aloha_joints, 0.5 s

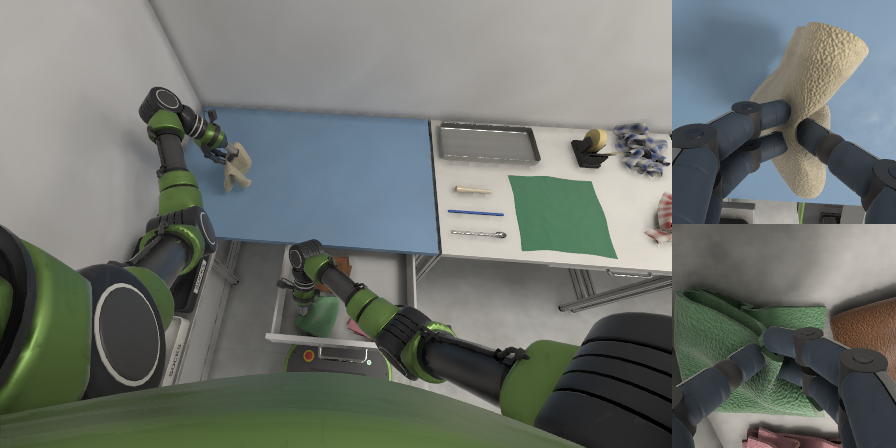R joints -49 13 60 31 -98 51, 298 118 732, 0 -1 -100, 100 -8 0, 1, tips 0 -20 143, 12 -4 143, -12 1 146. L joints 26 35 65 42 -107 71, 654 411 970, 17 0 -98, 1 -100 0, 1, tips 0 15 144, 12 -4 146, -12 -3 145. Torso joints 707. Base. Head 6 63. Camera 97 9 1692, 45 4 -89, 10 -99 0
[0.454, 0.618, 1.138, 0.730, -1.865, 1.245, 0.01, 0.000, 0.015, 0.144, 0.012, -0.004, 0.146, -0.012, -0.003, 0.145, -0.861, 0.232, 1.040, 0.547, -1.711, 0.893, 0.01, 0.000, -0.020, 0.143, 0.012, -0.004, 0.143, -0.012, 0.001, 0.146, 0.707, 0.000, 0.000, 0.000, 0.101, 1.100]

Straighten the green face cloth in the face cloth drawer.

[0.454, 0.618, 1.140, 0.730, -1.865, 1.245, 0.00, 0.000, -0.014, 0.128, 0.012, 0.019, 0.133, -0.012, 0.019, 0.133, -0.846, 0.315, 0.827, 0.561, -1.579, 0.858, 0.00, 0.000, 0.006, 0.130, 0.012, -0.019, 0.133, -0.012, -0.023, 0.132, 0.707, 0.000, 0.000, 0.000, 0.103, 1.100]
